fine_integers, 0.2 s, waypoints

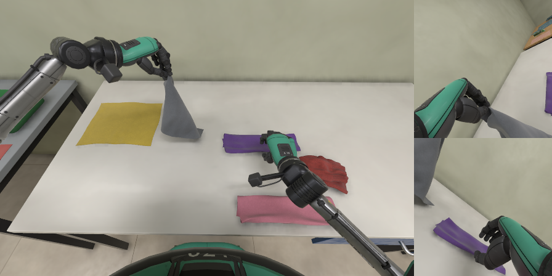R 428 -192 883, 49 1 -87, 87 1 49, 30, tips 15 24 124, 21 69 125, 4 69 125, -13 70 122, -28 71 109. L 557 116 1085, 35 -37 -86, -60 61 -51, 0, tips 12 -40 124, 22 -49 125, 5 -51 125, -12 -47 122, -27 -49 109. Base. Head 0 49. Camera 104 0 1359, 61 0 -79, 0 -100 0
42835,-19236,88287,19240,19520,5153,3000,1518,2427,12414,2112,6914,12515,382,6938,12523,-1275,6986,12198,-2780,7149,10909,55700,11615,108472,-10725,26457,-7344,0,1229,-4041,12398,2167,-4867,12504,471,-5051,12503,-1218,-4699,12184,-2737,-4907,10945,0,0,0,10,8500

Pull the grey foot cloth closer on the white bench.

42824,-19245,88289,19239,19516,5149,3020,1513,2435,12414,2076,6912,12491,379,6935,12526,-1278,6989,12195,-2780,7156,10908,54133,12229,110688,-10063,26430,-8155,0,2001,-7861,10207,1834,-2824,11413,513,-3994,11929,-1217,-4720,12181,-2741,-4902,10944,10,-16,1,13,8498
